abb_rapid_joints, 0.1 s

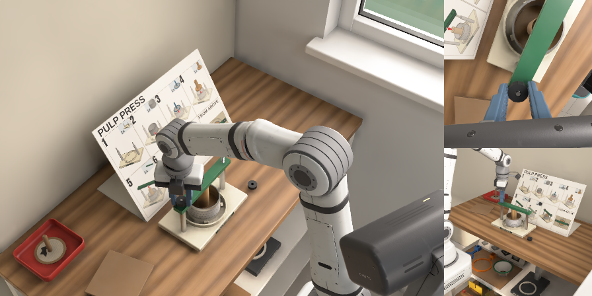R joints 0 11 111 0 58 -121, 503 -4 950, -1 0 -100, -86 -50 1, 27. Torso joints 382. Base. Camera -70 598 2061, 40 -54 -74, -80 -60 1
MoveAbsJ [0.4,10.8,111.3,-0.2,58.5,-120.5], vmax, fine, tool0;
g_MoveTo 26.8;
Set_torso [381.7];
Set_base [0.0,0.0,0.0];

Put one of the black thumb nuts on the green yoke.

MoveAbsJ [0.2,10.9,111.5,-0.4,58.0,-90.3], vmax, fine, tool0;
g_MoveTo 17.6;
Set_base [0.1,-0.1,0.0];
